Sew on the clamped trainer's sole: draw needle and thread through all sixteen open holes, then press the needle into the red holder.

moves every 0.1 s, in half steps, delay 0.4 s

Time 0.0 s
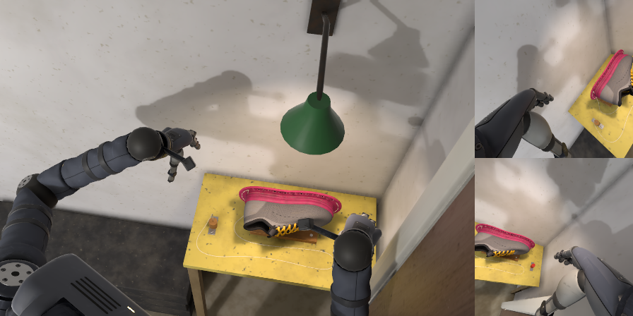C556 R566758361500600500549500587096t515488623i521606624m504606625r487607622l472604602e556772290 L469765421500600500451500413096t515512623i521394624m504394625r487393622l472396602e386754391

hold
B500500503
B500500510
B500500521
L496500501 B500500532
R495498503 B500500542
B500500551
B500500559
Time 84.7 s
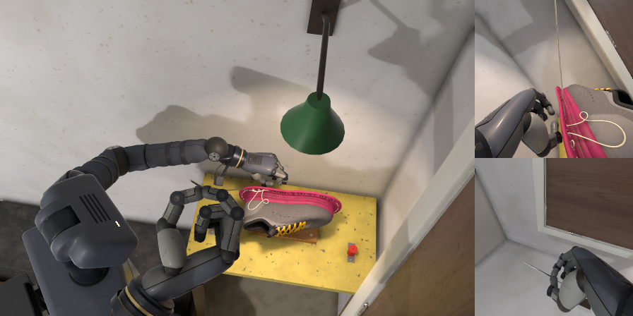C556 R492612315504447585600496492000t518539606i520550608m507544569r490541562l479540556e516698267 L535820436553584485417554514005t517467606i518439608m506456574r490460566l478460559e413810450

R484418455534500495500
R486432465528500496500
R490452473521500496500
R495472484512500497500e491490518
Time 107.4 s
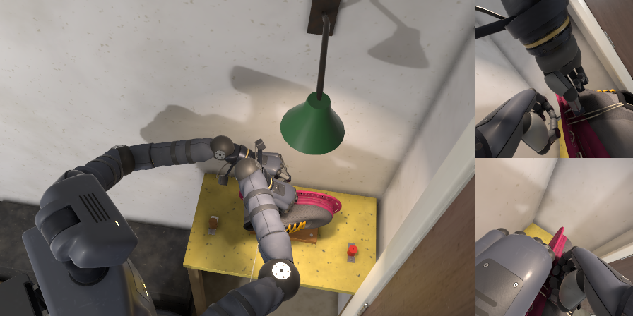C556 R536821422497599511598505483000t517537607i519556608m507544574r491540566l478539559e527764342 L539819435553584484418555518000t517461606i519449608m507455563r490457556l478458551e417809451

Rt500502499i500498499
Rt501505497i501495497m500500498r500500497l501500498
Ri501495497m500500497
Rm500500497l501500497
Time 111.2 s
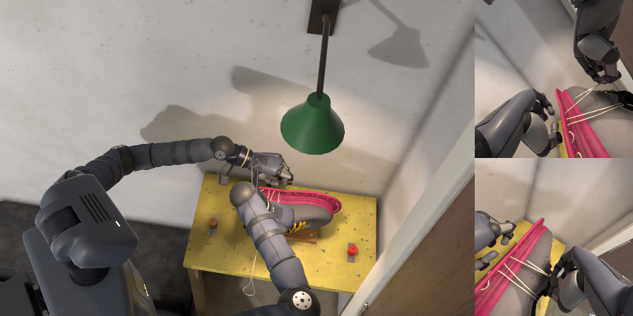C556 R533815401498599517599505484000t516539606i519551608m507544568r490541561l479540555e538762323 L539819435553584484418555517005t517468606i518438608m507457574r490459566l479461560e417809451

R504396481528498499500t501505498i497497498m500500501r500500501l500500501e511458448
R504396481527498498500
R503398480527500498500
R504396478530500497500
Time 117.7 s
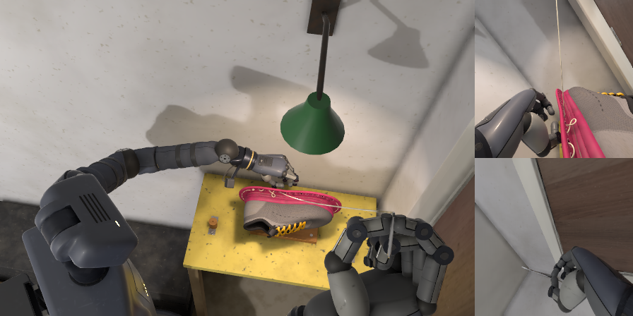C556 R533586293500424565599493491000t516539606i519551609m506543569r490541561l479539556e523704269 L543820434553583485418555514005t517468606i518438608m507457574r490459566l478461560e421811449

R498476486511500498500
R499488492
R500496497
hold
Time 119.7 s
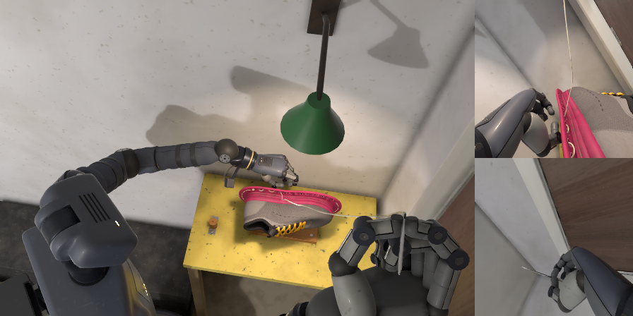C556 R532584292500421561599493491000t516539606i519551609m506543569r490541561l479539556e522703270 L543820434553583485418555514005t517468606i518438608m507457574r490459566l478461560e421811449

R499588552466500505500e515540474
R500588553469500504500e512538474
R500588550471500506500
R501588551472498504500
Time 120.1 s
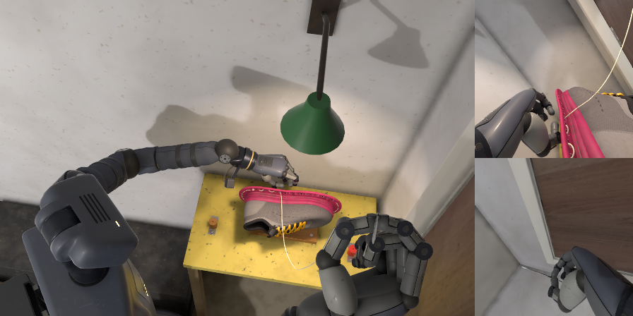C556 R533601302503436576599495492000t516539606i519551609m506543569r490541561l479539556e528713265 L543820434553583485418555514005t517468606i518438608m507457574r490459566l478461560e421811449

R501588551472498504500
R502588554472500504500
R500586553474500505500
R500588553474500505500e504528485
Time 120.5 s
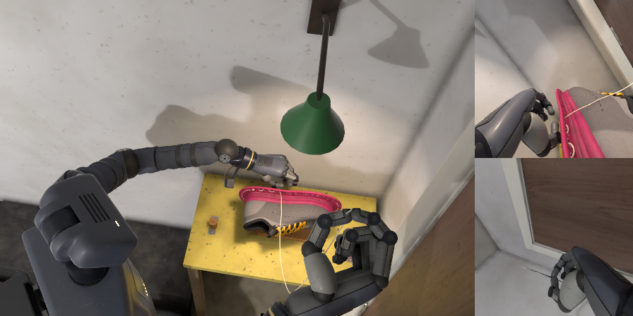C556 R533621313505454589600497492000t516539606i519551609m506543569r490541561l479539556e531721260 L543820434553583485418555514005t517468606i518438608m507457574r490459566l478461560e421811449

R500588553472500504500e502524487
R501588551472500504500e505522494
R500588553474500505500e505520496
R502588554474500505500
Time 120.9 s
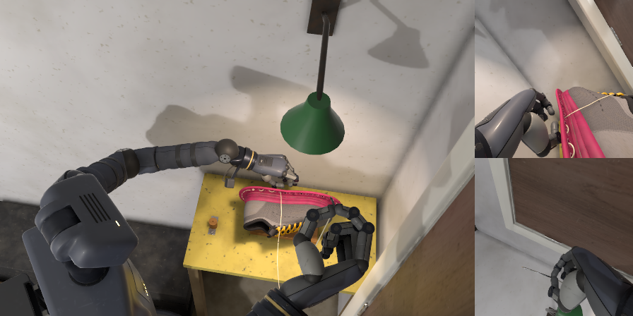C556 R533641325506473596600498493000t516539606i519551609m506543569r490541561l479539556e532728257 L543820434553583485418555514005t517468606i518438608m507457574r490459566l478461560e421811449

R502588554474498505500
R502588554472498504500
R502588554472500504500
R501588556474500505500
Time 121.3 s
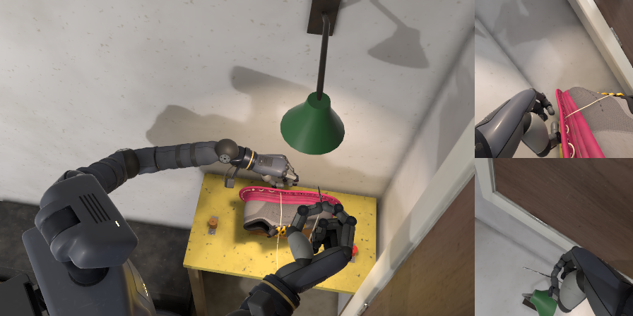C556 R534662337507492599600500493000t516539606i519551609m506543569r490541561l479539556e534733256 L543820434553583485418555514005t517468606i518438608m507457574r490459566l478461560e421811449

R499588554474500505500
R501588556474500505500e510504520
R502588554474500505500
R502588554474500505500
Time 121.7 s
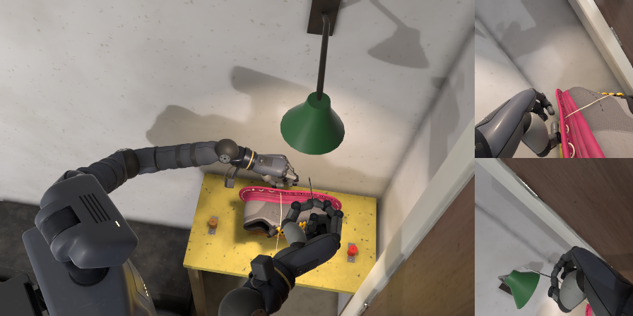C556 R534682349507513599600502493000t516539606i519551609m506543569r490541561l479539556e536736259 L543820434553583485418555514005t517468606i518438608m507457574r490459566l478461560e421811449

R502588554473500502500
R501588556473500502500
R501588556474500505500
R501588556474500505500
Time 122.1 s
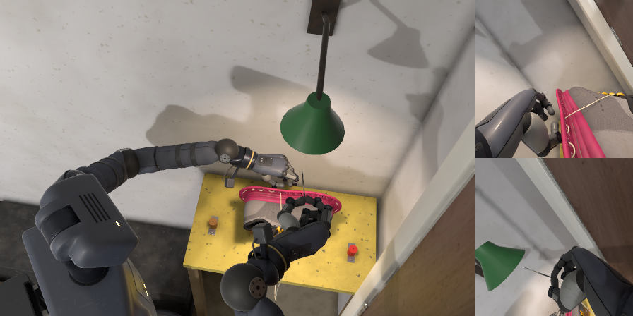C556 R534702360506532595600505493000t516539606i519551609m506543569r490541561l479539556e539738265 L543820434553583485418555514005t517468606i518438608m507457574r490459566l478461560e421811449

R502588557474500505500e511506548
R502590554474500505500
R502590554475500504500
R504592551474500505500
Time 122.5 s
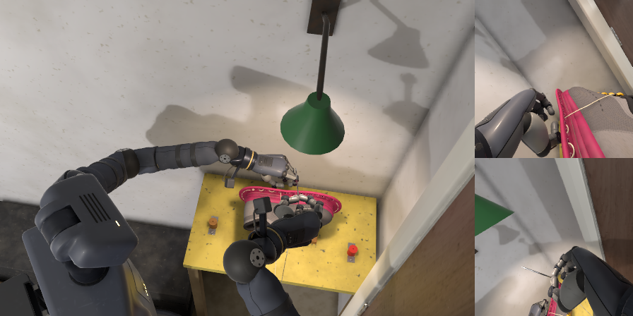C556 R535723372504550586599506492000t516539606i519551609m506543569r490541561l479539556e542740276 L543820434553583485418555514005t517468606i518438608m507457574r490459566l478461560e421811449

R506594545472500504500
R510596537472500504500e504520545
R511598528471500506500e502518537
R514600521471500506500
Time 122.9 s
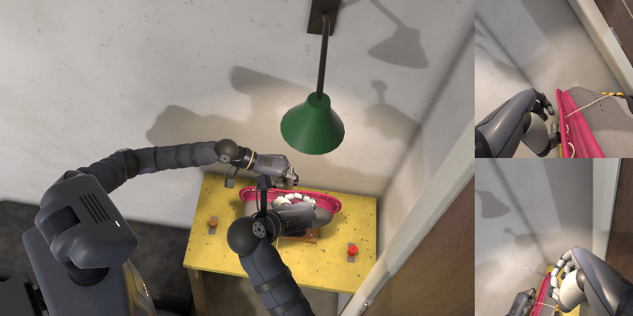C556 R535743384502566575599508491000t516539606i519551609m506543569r490541561l479539556e544743287 L543820434553583485418555514005t517468606i518438608m507457574r490459566l478461560e421811449

R518602516472500504500
R518602513472500504500
R518602513471500506500e498528533
R516604515471500506500e497526538
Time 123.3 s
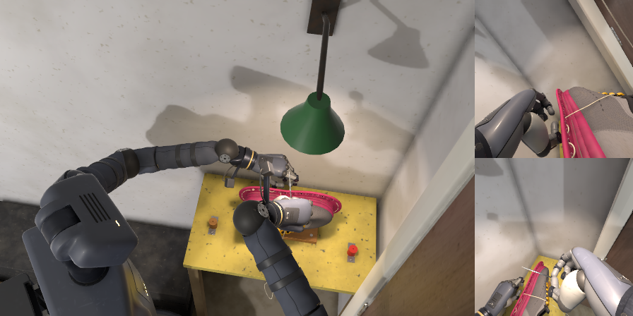C556 R537765391499581559599509489000t516539606i519551609m506543569r490541561l479539556e544748296 L543820435553583485418555514005t517468606i518438608m507457574r490459566l478461560e421811449

R511602518472500504500e492528547
R503600530472500504500e488530559
R494594541475500504500
R484584548478500503500
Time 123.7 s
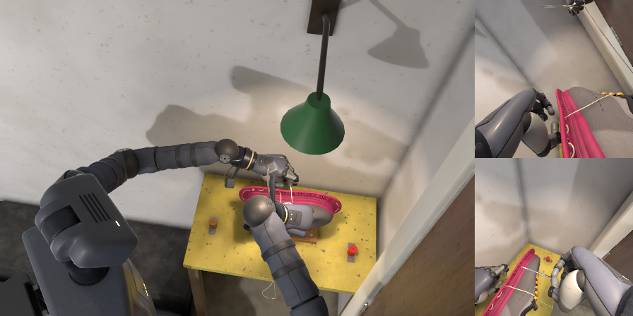C556 R541788393496592540599510487000t516539606i519551609m506543569r490541561l479539556e544755303 L543820434553583485418555514005t517468606i518438608m507457574r490459566l478461560e421811449

R478572549482502501500
R480550540487500500500
R485530526492500501500
R493512512
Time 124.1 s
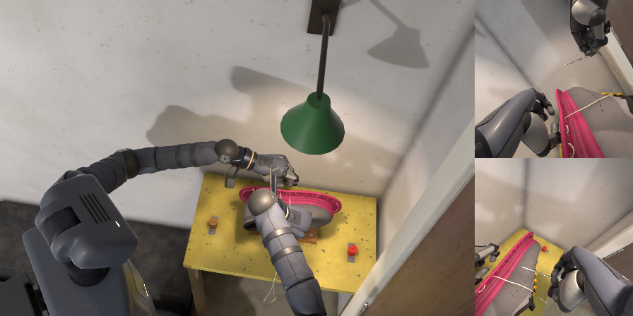C556 R541810400493598520598511485000t516539606i519551609m506543569r490541561l479539556e540762318 L543820434553583485418555514005t517468606i518438608m507457574r490459566l478461560e421811449

R498504503
hold
hold
hold
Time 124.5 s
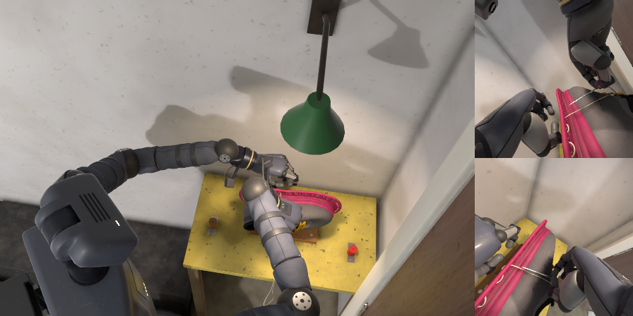C556 R537820407492599511598510483000t516539606i519551609m506543569r490541561l479539556e536766328 L543820435553583485418555514005t517468606i518438608m507457574r490459566l478461560e421811449

hold
hold
hold
R502500501
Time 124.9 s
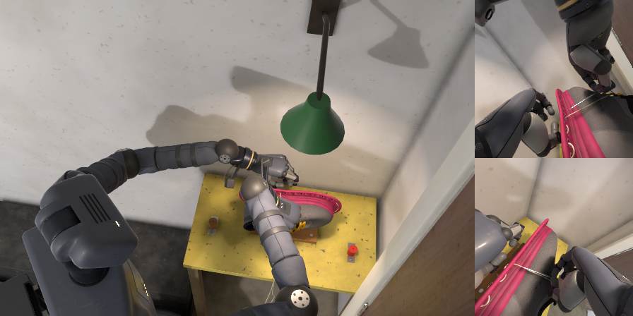C556 R537820407492599511598510483000t516539606i519551609m506543569r490541561l479539556e536766328 L543820434553583485418555514005t517468606i518438608m507457574r490459566l478461560e421811449

hold
hold
hold
hold
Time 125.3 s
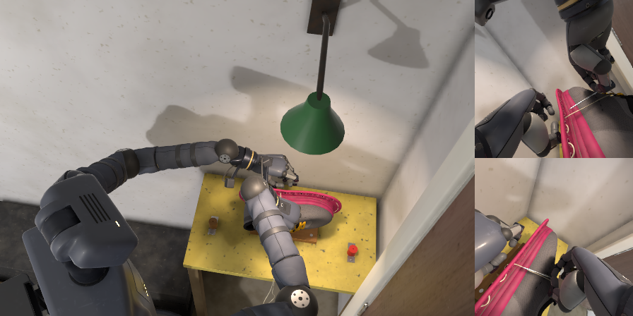C556 R537820407492599511598510483000t516539606i519551609m506543569r490541561l479539556e536766328 L543820434553583485418555514005t517468606i518438608m507457574r490459566l478461560e421811449

hold
hold
R500500500497506500500
R499500502493512502500
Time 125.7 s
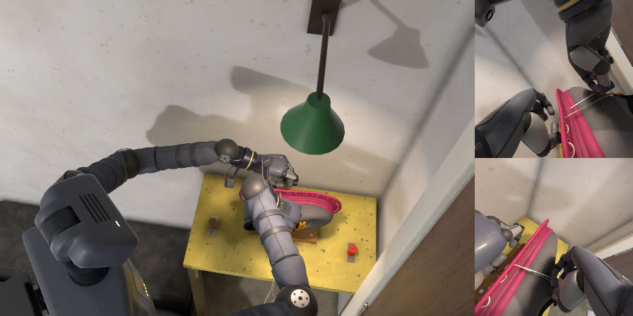C556 R538820408492599511598510483000t516539606i519551609m506543569r490541561l479539556e536766328 L543820434553583485418555514005t517468606i518438608m507457574r490459566l478461560e421811449

R499500504492514501500
R500500503492514501500
R500498503492514501500
R500498503492512501500e486490525
R500500503492512501500
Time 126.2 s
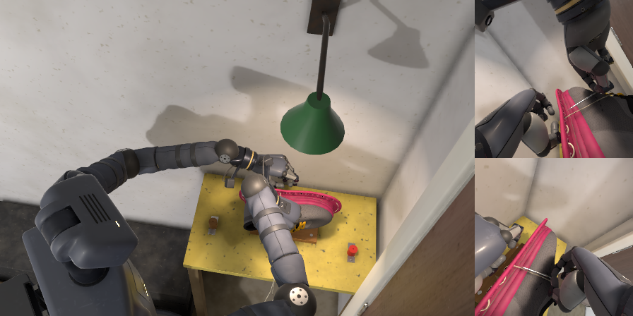C556 R537820408491599509597510478000t516539606i519551609m506543569r490541561l479539556e534766331 L543820434553583485418555514005t517468606i518438608m507457574r490459566l478461560e421811449

R500500503492512501500
R500500507494508501500
R502498511
R504498511
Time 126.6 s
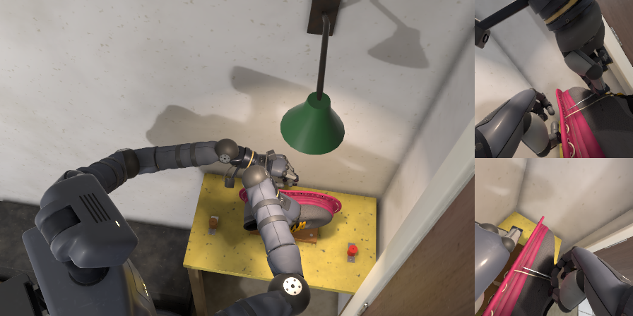C556 R538820408491600503594509468000t516539606i519551609m506543569r490541561l479539556e531764336 L543820434553583485418555514005t517468606i518438608m507457574r490459566l478461560e421811449

R503500510503498500500
R501500508508490499500
R501500506514478498500
R501500506517474498500
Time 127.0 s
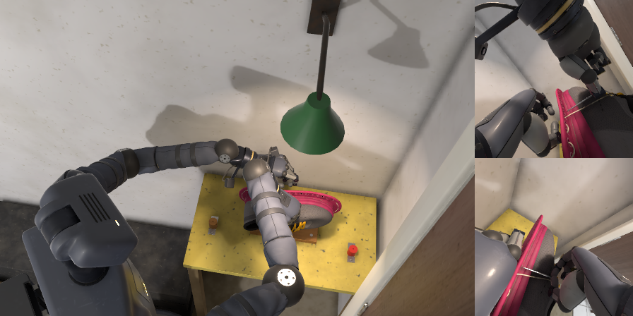C556 R538820410491600500592509463000t516539606i519551609m506543569r490541561l479539556e529764340 L543820434553583485418555514005t517468606i518438608m507457574r490459566l478461560e421811449

R501500506517474498500
R499500504511484498500
hold
Ri501494496
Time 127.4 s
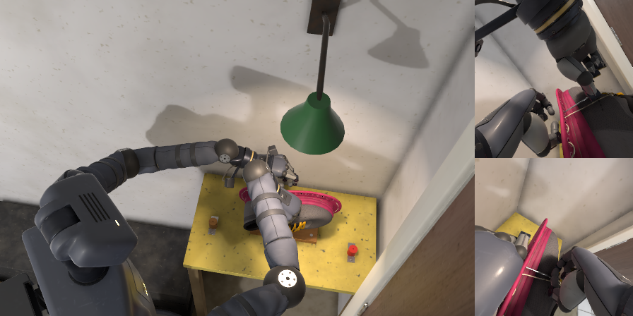C556 R538820412491599506596510474000t516539607i519551609m506543569r490541561l479539556e532765335 L543820435553583485418555514005t517468606i518438608m507457574r490459566l478461560e421811449

hold
Rt501506496i502493495m500500499r500500499l500501499
hold
Rt501508496i501492495m500501498r500500498l500501499
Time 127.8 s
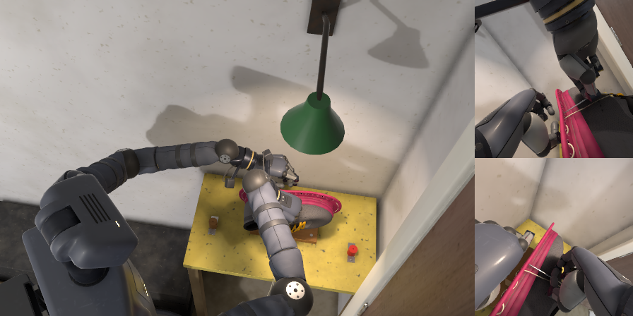C556 R538820413492599512598510483000t517539607i519551609m506543569r490541561l479539556e533765332 L543820434553583485418555514005t517468606i518438608m507457574r490459566l478461560e421811449

R502498507
R504498515t501509495i499491493m500500498l500500499
R505498526t502508496i501492495r499501499
R506500535
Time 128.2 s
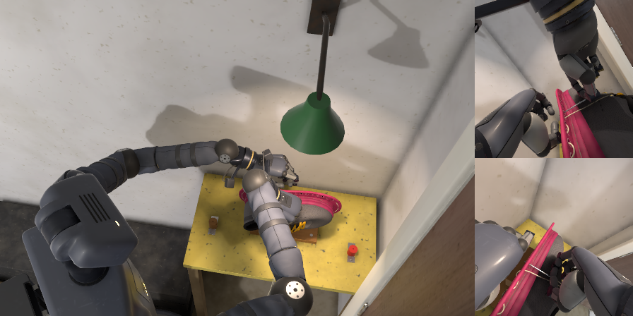C556 R538820413491599512598511483000t518539606i523551609m506544568r490541560l479540555e533765332 L543820434553583485418555514005t517468606i518438608m507457574r490459566l478461560e421811449

R506500532
R503500522t502509495i502491493
R503500510
hold
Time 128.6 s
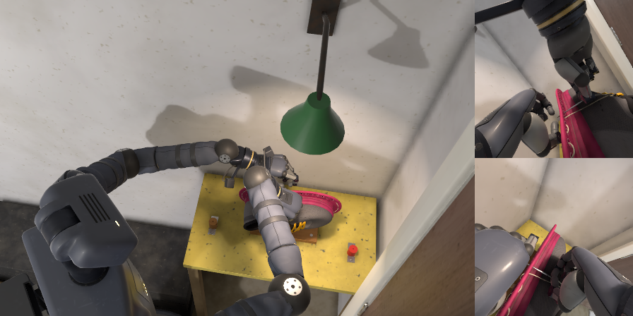C556 R539820417491599512598511483000t516539606i519551609m506544566r490542559l478540554e530765337 L543820434553583485418555514005t517468606i518438608m507457574r490459566l478461560e421811449

Rt502510495i502490493m500501499r500500499l501501499
Rt502509495i502491494
hold
hold
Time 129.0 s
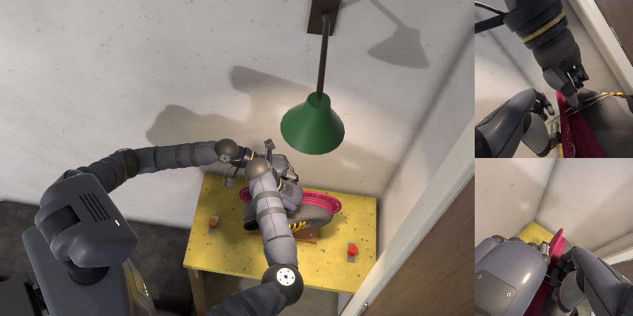C556 R540820421491599512598511483000t516539606i520551609m506544566r490542559l478540554e529765339 L543820435553583485418555514005t517468606i518438608m507457574r490459566l478461560e421811449

hold
Lt500496500i500505500
Rt502510494i502490492 Lt500495500
Li501506499
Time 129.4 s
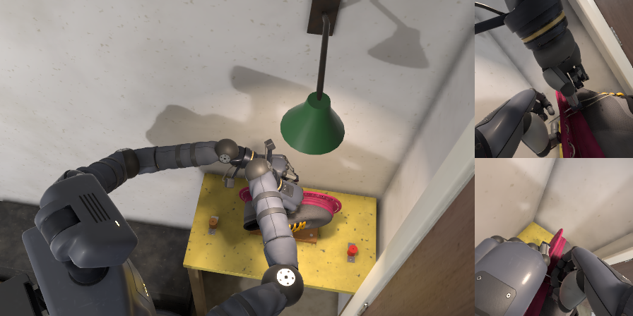C556 R540820421492599512598510483000t516539606i519551609m506545565r490542558l479541553e529765339 L543820434553583485418555514005t517468606i518438608m507457574r490459566l478461560e421811449

Rt503512494i503489492m500500499r500501499l500500499 Li501506499
Rt502510495i502490493 Li501505500
Rt502508496i502492495 L500500497t500499500i500504500
Lt500498500
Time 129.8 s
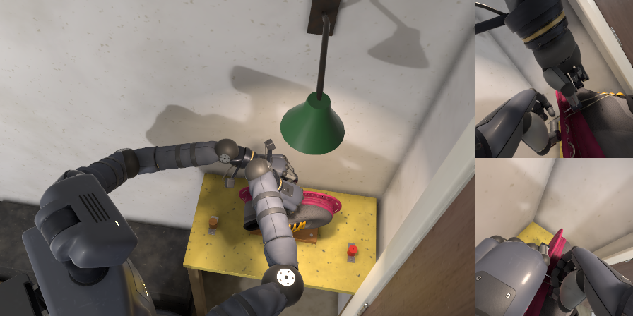C556 R540820421492599512598510483000t516539606i520551608m506545565r490542558l479541553e529765339 L543820434553583485418555514000t517463606i518443608m507457574r490459566l478461560e421811449

Rt502509495i502491494m500500501r500499501l500500501 Lt500499500i500500499
Lt501499499i501502499
Rt502510494i502490493l501500500 Lt501497497i501505497m500500497r500500497l501499498
L500500500t501496497i501506497
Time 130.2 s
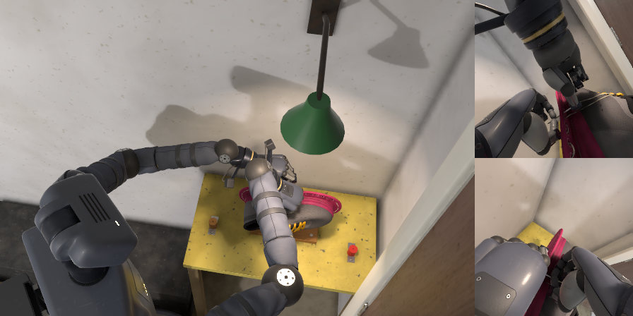C556 R540820421492599512598510483000t516539606i519551609m506545564r490543557l478541552e529765339 L543820434553583485418555514000t517462607i519448608m507457574r490459566l478461560e421811448

Rt502512493i502489492m500500499r500501499 Lt501495498m500500497r500500497l501499497
Lt500497500i500503499m500500497r500500497
L499500502m500500497l500500498
R500500500i502488491m500500499r500501499l500500499 Lt500498499m500500497r500500497l500500498
L500500500t500497499i501504498m500500497r499499498l500500498
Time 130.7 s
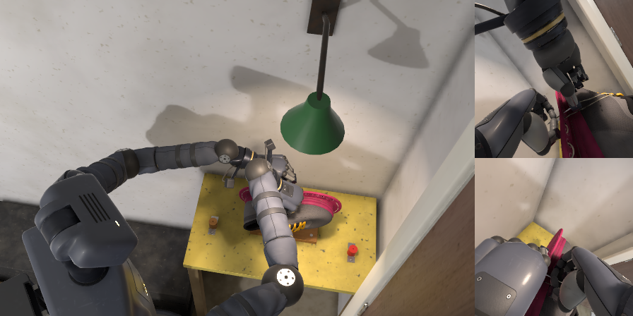C556 R540820421492599512598510483000t516539606i520551608m506545565r490542558l479541552e529765339 L543820434553583485418555514000t518461605i519449607m507457572r490459563l479460558e421811449

hold
hold
Rt501506497i501494496 Lm499500501
Rt500499500i500499500 Lr500500501l500500501
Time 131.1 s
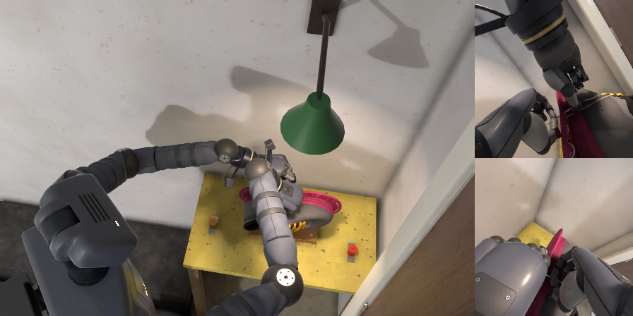C556 R540820421491599512598510483000t516539607i520551609m506545564r490543557l479541552e529765339 L543820434553583485418555514000t518461606i519449608m507456568r491459560l479460555e420811449

Rt500498500i500501500 Lm500500502
Rt500497500i500503501
Rt500496500i500505500 Lr500500501
Rt500492500i499510500m500499503r500499502l500499501
Rt501495500m500500506r500497504l501497503
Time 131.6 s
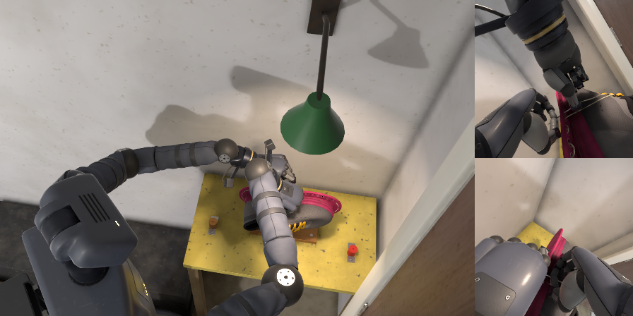C556 R540820421492599512598510483000t516539607i520550609m506545563r490543557l478541551e529765339 L543820434553583485418555514000t518461606i520449608m506456567r490459560l478460555e420811449

Rt501498500i499505499m500499507r500499503l500498505
Rt501501500i499502499m500500506r500497504
Rm500500505r500498504l501500503
Rm500500503l501500502
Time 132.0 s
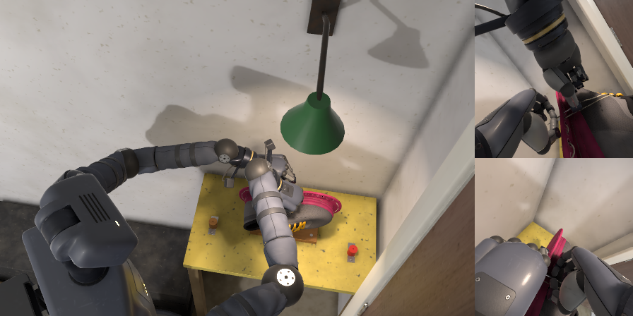C556 R540820421491599512598510483004t516533606i519558609m506544565r490543558l478541552e529765339 L543820434553583485418555514000t518461606i520449608m507456568r490459561l478460555e420811449

Rr500500502
Rm500500501r500500502l500500502 L501500508
L505500524
Rr500501501 L507500538
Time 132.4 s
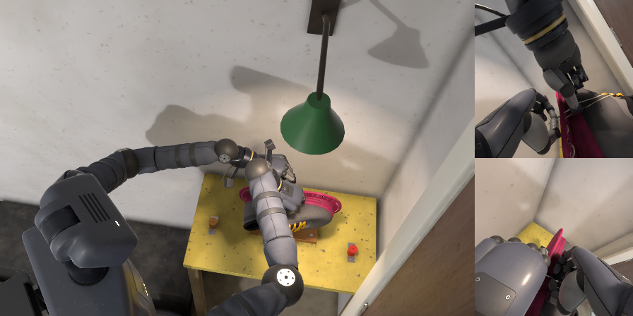C556 R540820421491599512598510483005t517532606i518562608m506544573r490539563l479539557e529765339 L543820434553583485418555514000t518461606i520449608m507456568r490459561l478460555e420811449

Rr500501501 L507500548
R502494501498500496500 L509500547
R504486501497500488500 L513498540
R507484500496500482500e494482511 L517496528
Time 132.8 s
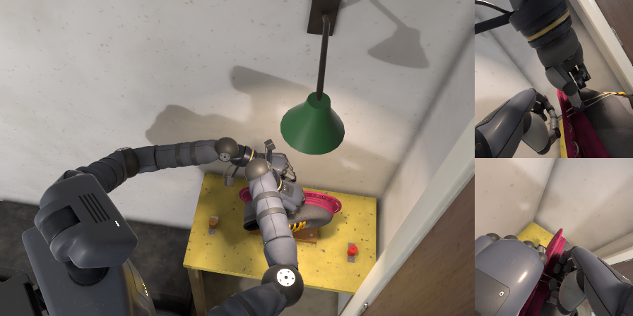C556 R540820421492599512598510483005t517533606i518562608m506543574r490539565l479539559e529765339 L544820438553583485418555514000t518461606i520450608m507456568r490459561l478460555e421809450

R510492497496500482500e496482509 L520494513
R511502498498500486500e498492503 L519496502t501496498i501505497
R511512498e499504502 L511498498t501495498
R508512499e501508496 Lt501494497i501506496m500500499r500500499
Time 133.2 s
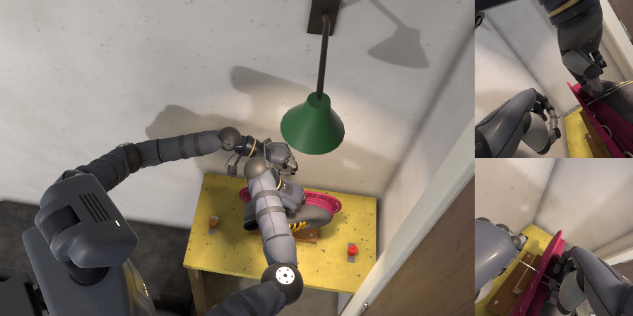C556 R541818421497599510598504483005t517533606i518562608m506544574r490540566l479539559e528763341 L546820447553583485418555514000t517461606i520450608m507456568r490459561l478460555e424807451

R504508498 L500498500
Lt500493496i499507496r500499498l501499499
Lt500496498i497504498r500499499
L500500500
